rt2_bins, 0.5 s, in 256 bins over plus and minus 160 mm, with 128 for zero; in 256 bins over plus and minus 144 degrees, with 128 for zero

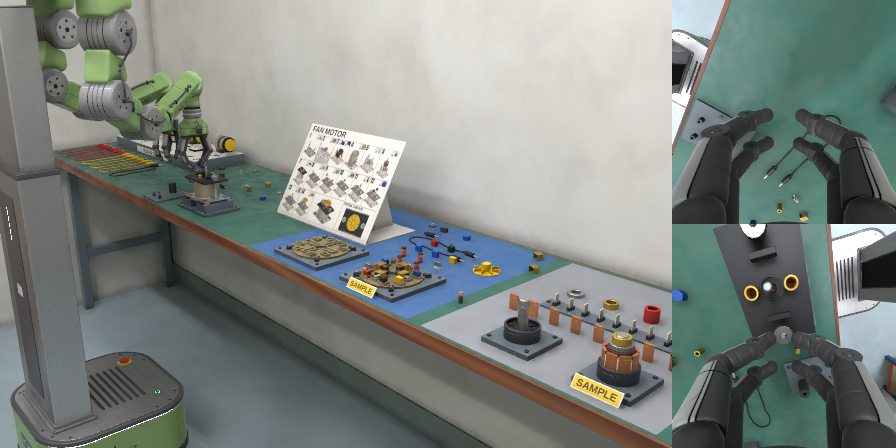R 420 32 135, -1 -1 -100, -97 22 1, 16, tips 19 -16 147, 18 16 146, -18 16 147, -18 -16 146. L 462 318 108, 0 0 -100, 85 53 0, 23, tips 19 19 146, 18 -20 146, -18 -19 146, -18 19 146. Base. Camera -642 -2010 641, 60 74 -30, 78 -63 -2

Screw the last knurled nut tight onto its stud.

0 114 123 128 128 128 184 247 128 132 127 128 124 127 128 124 127 128 132 127 128 128 128 128 128 128 209 128 128 128 128 128 128 128 128 128 128 128 128 128 128 128
